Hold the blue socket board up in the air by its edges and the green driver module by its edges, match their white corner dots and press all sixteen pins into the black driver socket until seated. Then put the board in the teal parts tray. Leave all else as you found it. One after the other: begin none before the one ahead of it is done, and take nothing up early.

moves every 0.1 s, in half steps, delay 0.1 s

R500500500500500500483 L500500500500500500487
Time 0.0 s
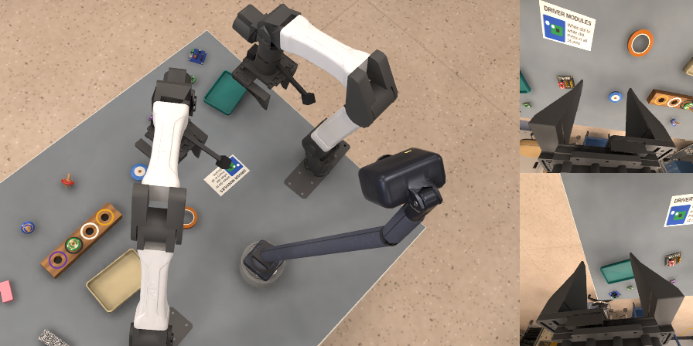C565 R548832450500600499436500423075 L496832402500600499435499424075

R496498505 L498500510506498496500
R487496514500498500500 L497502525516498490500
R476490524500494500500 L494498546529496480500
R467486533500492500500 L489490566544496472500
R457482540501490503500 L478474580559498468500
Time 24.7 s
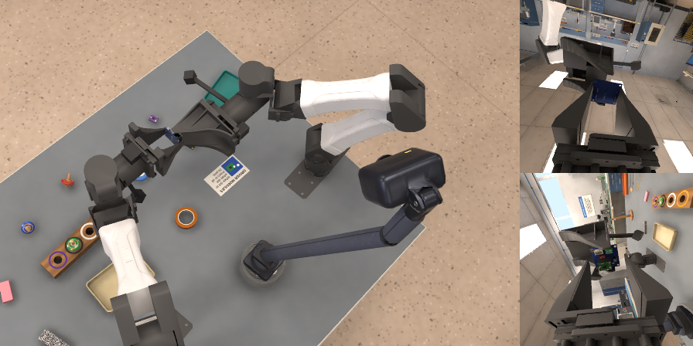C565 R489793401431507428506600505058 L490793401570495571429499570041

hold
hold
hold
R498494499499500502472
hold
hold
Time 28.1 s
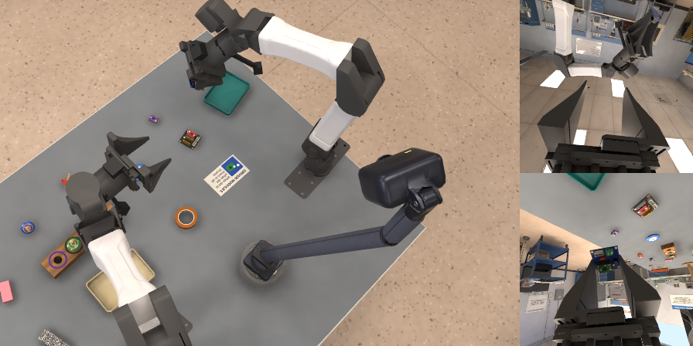C565 R501827456443581489523502403041 L483793394570495571428498570062

R563542540483566441500
R560538537488564446500
R556534532490558449500
R550534530495552454500
R544534525497544459500
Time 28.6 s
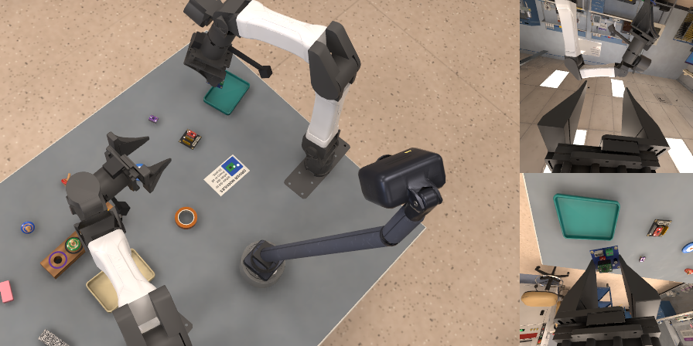C565 R513836464478597498474492404041 L483793394570495571428498570062

R538540518498536466500
R531544514499530473500
R520544509500520480500
R514538504501512489500
R510528502
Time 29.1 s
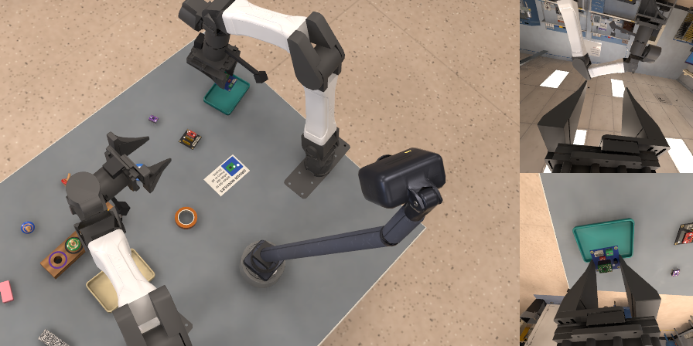C565 R520844467499600500452499412041 L483793394570495571428498570062

R506518501
R502510501499502497500
hold
hold
R500506500498502499500
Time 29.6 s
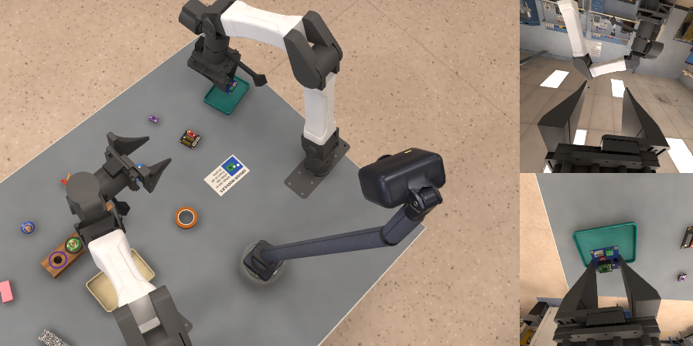C565 R521847467500600499451499413041 L483793394570495571428498570062

R499512497
R500522496497504497500
R504532495495506496500
R504538495
R503538495
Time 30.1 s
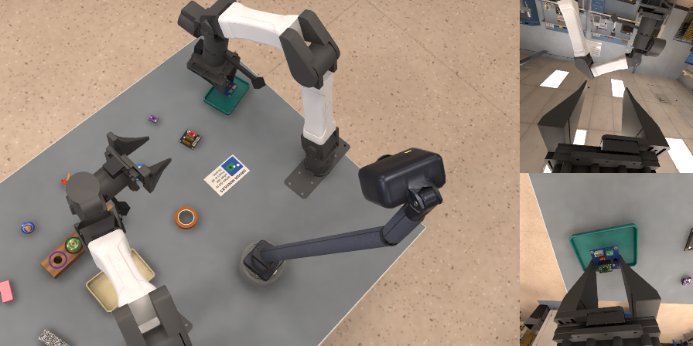C565 R521851467501600498449499414041 L483793394570495571428498570062

R503532499
R503526499
R501518498
R503514497
R503508499498502499500
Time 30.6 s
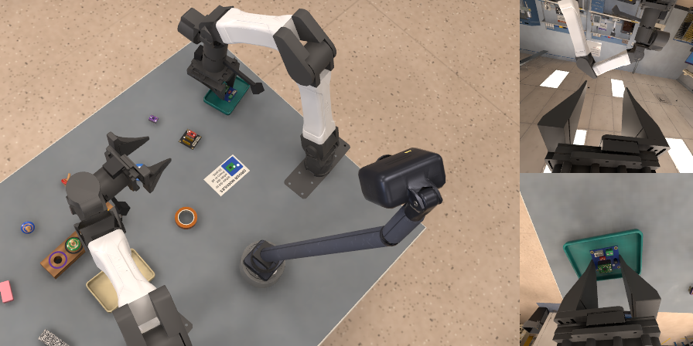C565 R521856466502600497449499414041 L483793394570495571428498570062

hold
hold
R501500498498500499510
R500492500500500500506
R501484503
R498470504
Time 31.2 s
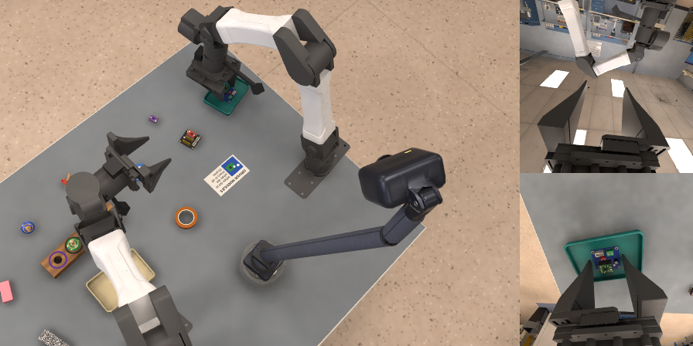C565 R521856466502600497449499414049 L483793394570495571428498570062

R497442503
R500418504501502503511
R501408503
R504412502
R504428500500500500500
